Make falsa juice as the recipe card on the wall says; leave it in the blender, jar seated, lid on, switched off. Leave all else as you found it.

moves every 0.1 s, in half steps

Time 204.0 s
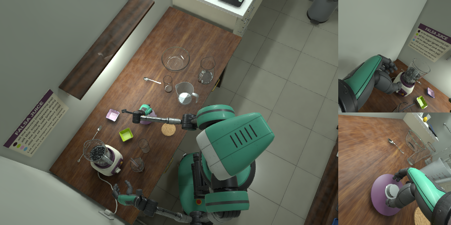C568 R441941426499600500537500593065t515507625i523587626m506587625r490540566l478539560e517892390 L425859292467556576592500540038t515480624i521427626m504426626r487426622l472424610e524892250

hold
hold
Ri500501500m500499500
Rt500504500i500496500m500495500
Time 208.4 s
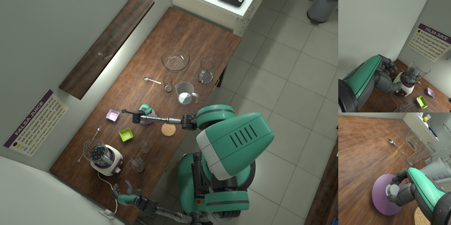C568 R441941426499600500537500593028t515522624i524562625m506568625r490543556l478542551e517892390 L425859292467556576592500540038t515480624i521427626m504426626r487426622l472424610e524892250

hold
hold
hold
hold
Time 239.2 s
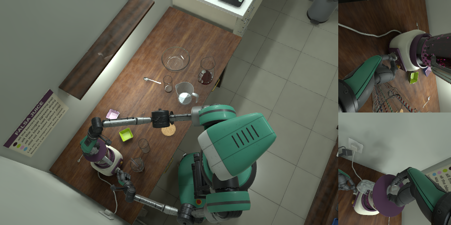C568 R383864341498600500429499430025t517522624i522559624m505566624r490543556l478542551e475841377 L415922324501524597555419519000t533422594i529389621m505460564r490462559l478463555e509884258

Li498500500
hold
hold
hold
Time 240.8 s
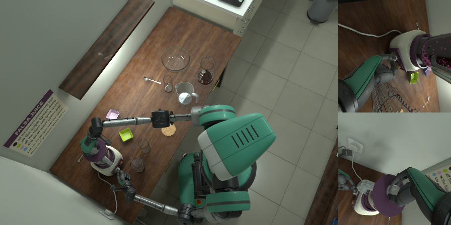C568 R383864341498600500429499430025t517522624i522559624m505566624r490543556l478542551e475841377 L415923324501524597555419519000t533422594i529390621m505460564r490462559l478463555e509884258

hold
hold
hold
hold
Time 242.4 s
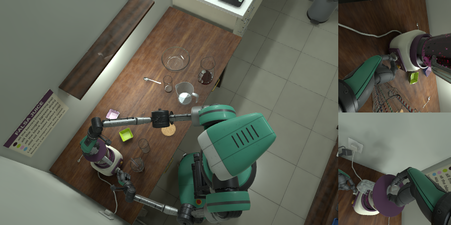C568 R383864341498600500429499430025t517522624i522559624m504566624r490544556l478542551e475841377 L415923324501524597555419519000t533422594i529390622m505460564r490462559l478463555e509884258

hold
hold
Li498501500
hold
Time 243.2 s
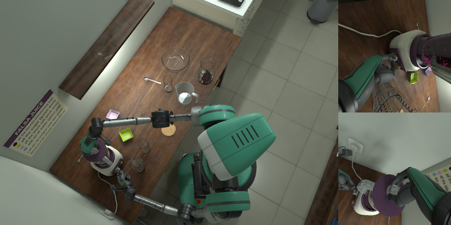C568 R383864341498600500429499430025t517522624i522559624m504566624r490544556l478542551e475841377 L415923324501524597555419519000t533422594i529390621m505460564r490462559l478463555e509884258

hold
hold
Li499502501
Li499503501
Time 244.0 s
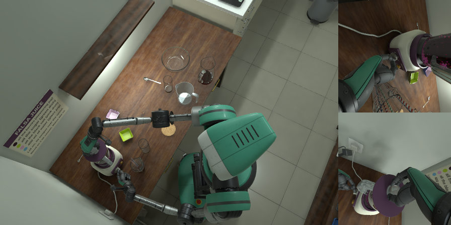C568 R383864341498600500429499430025t517522624i522559624m504566624r490544556l478542551e475841377 L415923324501524597555419519000t533422594i529392621m505460564r490462559l478463555e509884258

hold
Li498501501
hold
Li499499500
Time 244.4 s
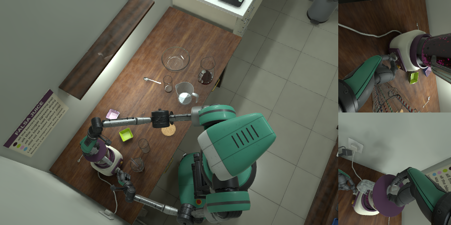C568 R383864341498600500429499430025t517522624i522559624m504566624r490544556l478542551e475841377 L415922324501524597555419519000t533422594i528392622m505460564r490462559l478463555e509884258

hold
Li499498500
hold
Li499498499
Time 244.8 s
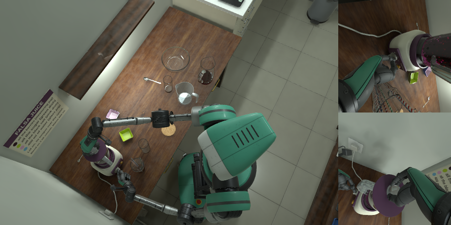C568 R383864341498600500429499430025t517522624i522559624m504566624r490544556l478542551e475841377 L415922324501524597555419519000t533422594i528391622m505460564r490462559l478463555e509884258

hold
hold
Li499498499
hold
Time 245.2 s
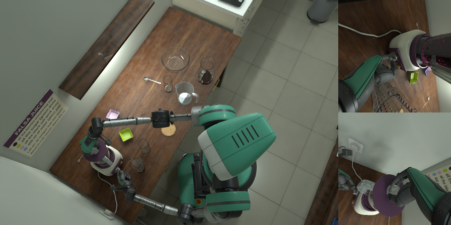C568 R383864341498600500429499430025t517522624i522559624m504566624r490544556l478542551e475841377 L415922324501524597556419519000t533422594i529391621m505460564r490462559l478463555e509884258

hold
hold
Li499498499
hold
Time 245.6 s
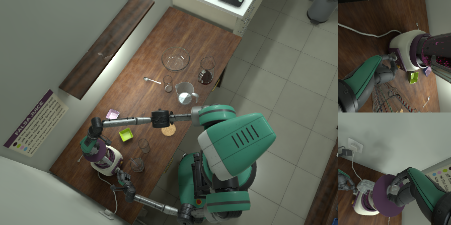C568 R383864341498600500429499430025t517522624i522559624m504566624r490544556l478542551e475841377 L415922324501524597555419519000t533422594i529391621m505460564r490462559l478463555e509884258

hold
Li499498500
Li499499500
Li499499500
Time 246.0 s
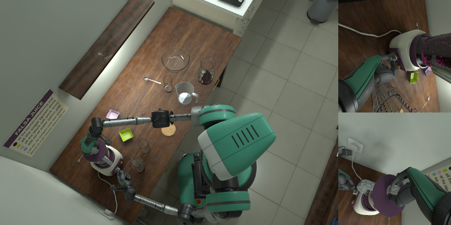C568 R383864341498600500429499430025t517522624i522559624m504566624r490544556l478542551e475841377 L415922324501524597555419519000t533422594i529390621m505460564r490462559l478463555e509884258

hold
hold
hold
hold
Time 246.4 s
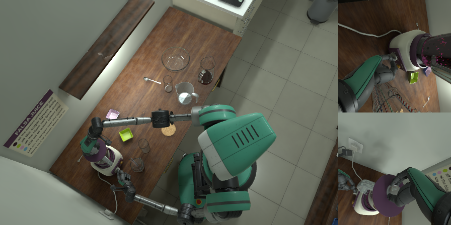C568 R383864341498600500429499430025t517522624i522559624m504566624r490544556l478542551e475841377 L415922324501524597555419519000t533422594i529390621m505460564r490462559l478463555e509884258

hold
hold
hold
hold
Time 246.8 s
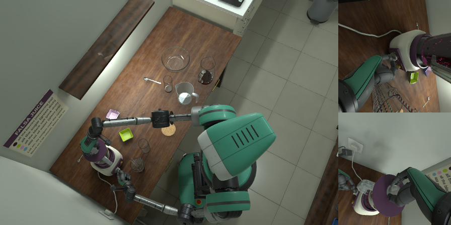C568 R383864341498600500429499430025t517522624i522559624m504566624r490544556l478542551e475841377 L415923324501524597555419519000t533422594i529390621m505460564r490462559l478463555e509884258

hold
hold
hold
hold
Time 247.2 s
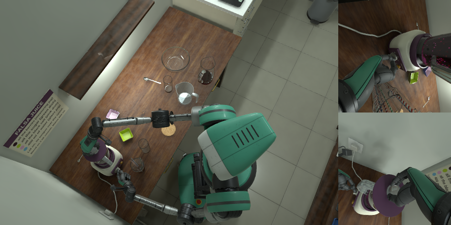C568 R383864341498600500429499430025t517522624i522559624m504566624r490544556l478542551e475841377 L415922324501524597555419519000t533422594i529390621m505460564r490462559l478463555e509884258

hold
hold
hold
hold
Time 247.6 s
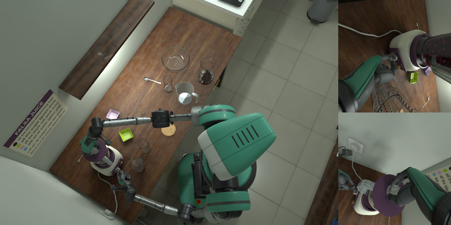C568 R383864341498600500429499430025t517522624i522558624m504566624r490544556l478542551e475841377 L415922324501524597555419519000t533422594i529390621m505460564r490462559l478463555e509884258

hold
hold
hold
Li498500500
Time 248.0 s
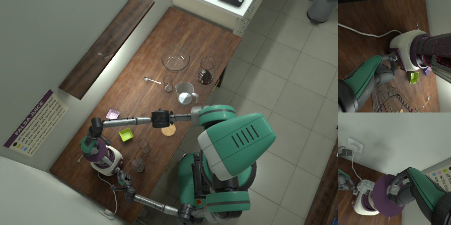C568 R383864341498600500429499430025t517522624i522559624m504566624r490544556l478542551e475841377 L415923324501524597555419519000t533422594i529390621m505460564r490462559l478463555e509884258

hold
hold
hold
hold
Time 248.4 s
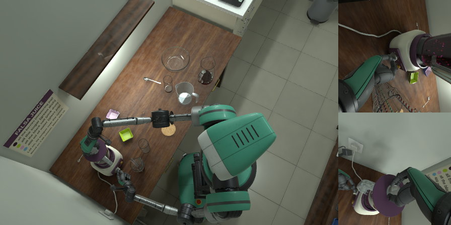C568 R383864341498600500429499430025t517522624i522559624m504566624r490544556l478542551e475841377 L415922324501524597555419519000t533422594i529390621m505460564r490462559l478463555e509884258

hold
hold
hold
hold
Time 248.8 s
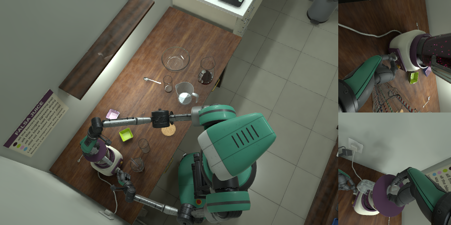C568 R383864341498600500429499430025t517522624i522559624m504566624r490544556l478542551e475841377 L415922324501524597556419519000t533422594i529390621m505460564r490462559l478463555e509884258

hold
hold
hold
hold
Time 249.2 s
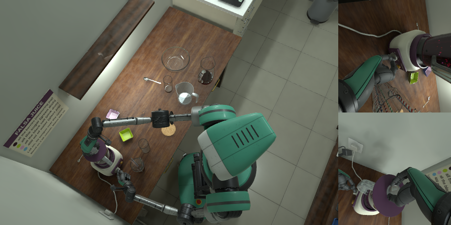C568 R383864341498600500429499430025t517522624i522559624m504566624r490544556l478542551e475841377 L415923324501524597555419519000t533422594i529390621m505460564r490462559l478463555e509884258

hold
hold
Li499501500
hold
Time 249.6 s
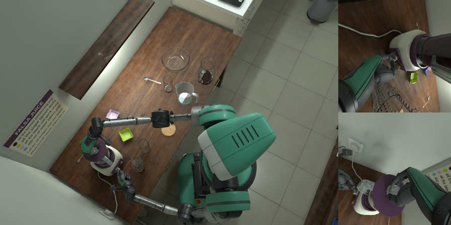C568 R383864341498600500429499430025t517522624i522558624m504566624r490544556l478542551e475841377 L415923324501524597556419519000t533422594i529390621m505460564r490462559l478463555e509884258

hold
hold
hold
hold
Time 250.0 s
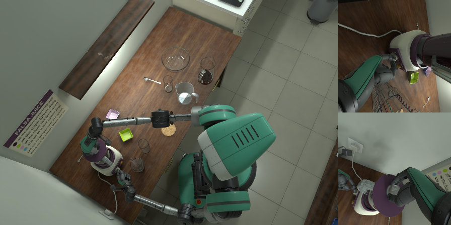C568 R383864341498600500429499430025t517522624i522559624m504566624r490544556l478542551e475841377 L415923324501524597555419519000t533422594i529390621m505460564r490462559l478463555e509884258

Li498501501
hold
hold
hold
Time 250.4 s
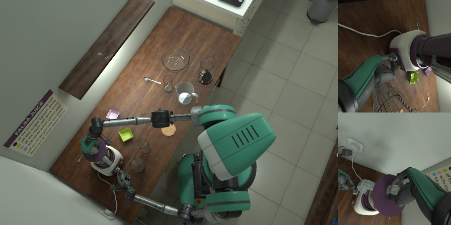C568 R383864341498600500429499430025t517522624i522559624m504566624r490544556l478542551e475841377 L415923324501524597555419519000t533422594i529390622m505460564r490462559l478463555e509884258

hold
hold
hold
hold
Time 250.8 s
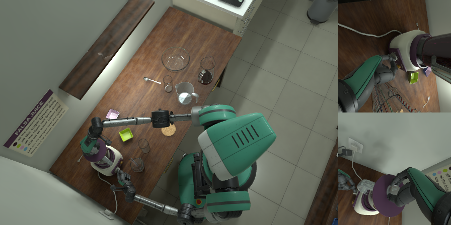C568 R383864341498600500429499430025t517522624i522558624m504566624r490544556l478542551e475841377 L415922324501524597555419519000t533422594i529390622m505460564r490462559l478463555e509884258

hold
hold
hold
Li499500500
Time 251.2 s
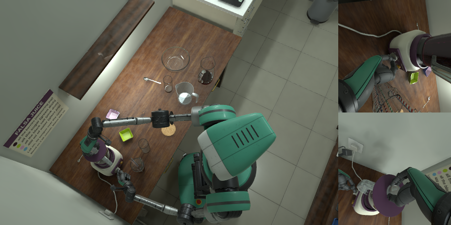C568 R383864341498600500429499430025t517522624i522559624m504566624r490544556l478542551e475841377 L415923324501524597555419519000t533422594i529390622m505460564r490462559l478463555e509884258

hold
hold
hold
hold
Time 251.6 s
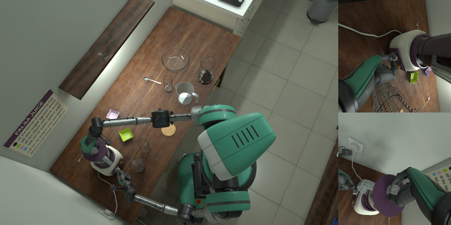C568 R383864341498600500429499430025t517522624i522559624m504566624r490544556l478542551e475841377 L415923324501524597555419519000t533422594i529390622m505460564r490462559l478463555e509884258

hold
hold
Li499500499
hold
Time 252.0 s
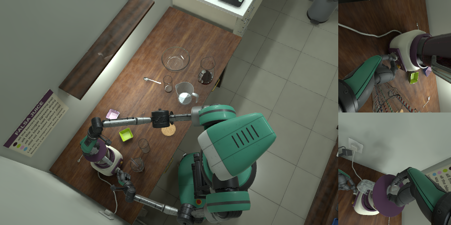C568 R383864341498600500429499430025t517522624i522558624m504566624r490544556l478542551e475841377 L415923324501524597555419519000t533422594i529390621m505460564r490462559l478463555e509884258

hold
Li498502501
hold
hold
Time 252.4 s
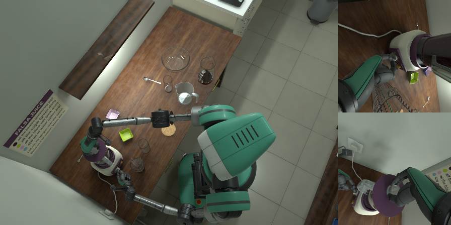C568 R383864341498600500429499430025t517522624i522559624m504566624r490544556l478542551e475841377 L415923324501524597555419519000t533422594i529390621m505460564r490462559l478463555e509884258

hold
hold
hold
hold
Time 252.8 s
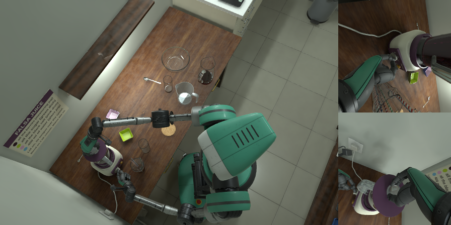C568 R383864341498600500429499430025t517522624i522559624m504566624r490544556l478542551e475841377 L415923324501524597555419519000t533422594i528391621m505460564r490462559l478463555e509884258

hold
Li499501501
hold
hold
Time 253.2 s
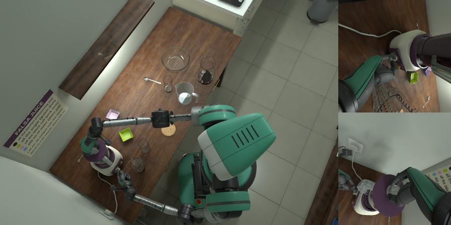C568 R383864341498600500429499430025t517522624i522558624m504566624r490544556l478542551e475841377 L415922324501524597555419519000t533422594i529391622m505460564r490462559l478463555e509884258

Li499500500
hold
hold
hold
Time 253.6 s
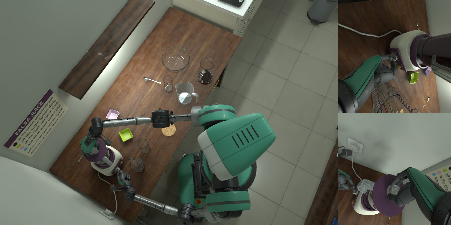C568 R383864341498600500429499430025t517522624i522559624m504566624r490544556l478542551e475841377 L415923324501524597555419519000t533422594i529391622m505460564r490462559l478463555e509884258

hold
hold
hold
hold
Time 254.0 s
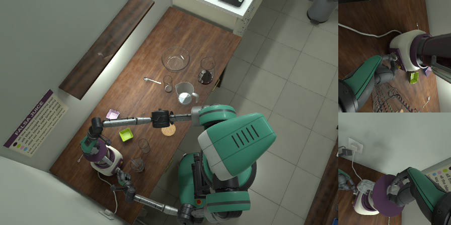C568 R383864341498600500429499430025t517522624i522558624m504566624r490544556l478542551e475841377 L415923324501524597555419519000t533422594i529391622m505460564r490462559l478463555e509884258

Li499500500
hold
hold
hold
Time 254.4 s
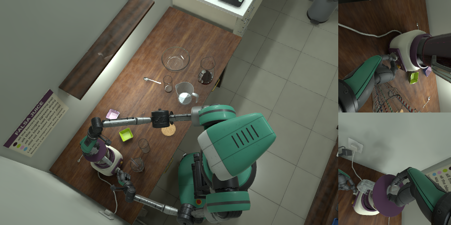C568 R383864341498600500429499430025t517522624i522559624m504566624r490544556l478542551e475841377 L415923324501524597555419519000t533422594i529391622m505460564r490462559l478463555e509884258

Li499499500
hold
hold
hold
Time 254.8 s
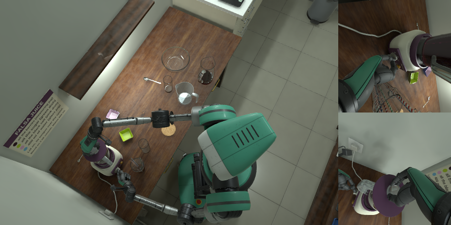C568 R383864341498600500429499430025t517522624i522558624m504566624r490544556l478542551e475841377 L415922324501524597555419519000t533422594i529390622m505460564r490462559l478463555e509884258

Li500499499
hold
hold
hold
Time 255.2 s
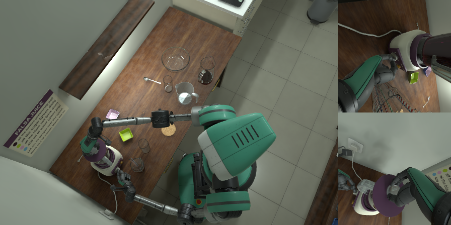C568 R383864341498600500429499430025t517522624i522559624m504566624r490544556l478542551e475841377 L415923324501524597555419519000t533422594i529390621m505460564r490462559l478463555e509884258

Li499499500
hold
hold
hold
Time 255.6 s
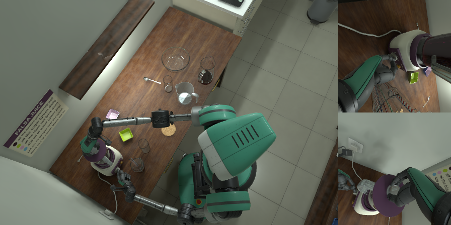C568 R383864341498600500429499430025t517522624i522558624m504566624r490544556l478542551e475841377 L415922324501524597555419519000t533422594i529390621m505460564r490462559l478463555e509884258

hold
hold
hold
hold
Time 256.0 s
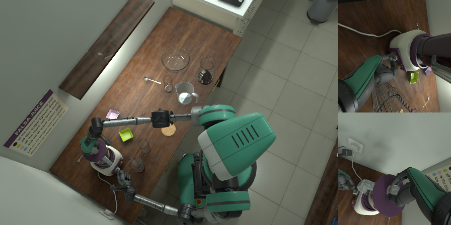C568 R383864341498600500429499430025t517522624i522558624m504566624r490544556l478542551e475841377 L415923324501524597555419519000t533422594i529390621m505460564r490462559l478463555e509884258

Li499499500
hold
hold
hold
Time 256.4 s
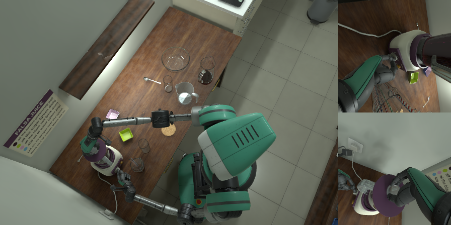C568 R383864341498600500429499430025t517522624i522559624m504566624r490544556l478542551e475841377 L415923324501524597555419519000t533422594i529390622m505460564r490462559l478463555e509884258

hold
Li498498499
hold
Li498499499
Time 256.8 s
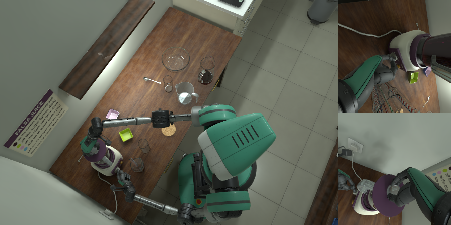C568 R383864341498600500429499430025t517522624i522559624m504566624r490544556l478542551e475841377 L415922324501524597555419519000t533422594i529390621m505460564r490462559l478463555e509884258

hold
hold
hold
hold
